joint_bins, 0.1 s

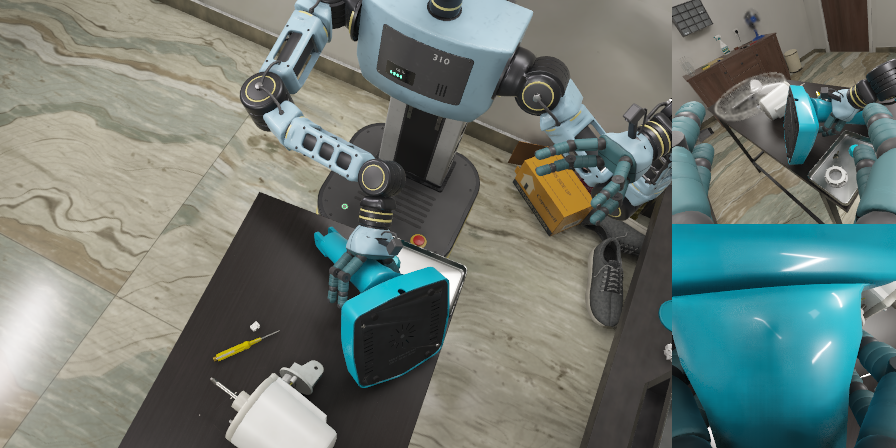R joints 79 6 -76 87 -150 74 -58, 602 110 82, 77 26 -58, 54 -74 40, 84, tips 19 -50 131, 19 50 131, -19 52 132, -19 -50 131. L joints 21 56 51 127 -76 87 -110, 377 335 334, 80 -57 -17, -59 -73 -35, 112, tips 19 66 131, 19 -66 131, -19 -66 131, -19 66 131. Torso joints 448. Camera 1023 210 1157, -44 -17 -88, -46 89 5

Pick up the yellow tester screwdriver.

129 130 129 135 129 133 130 192 128 128 128 128 128 128 128 128 128 128 128 128 128 128 128 128 128 128 128 255 128 128 128 128 128 128 128 128 128 128 128 128 128
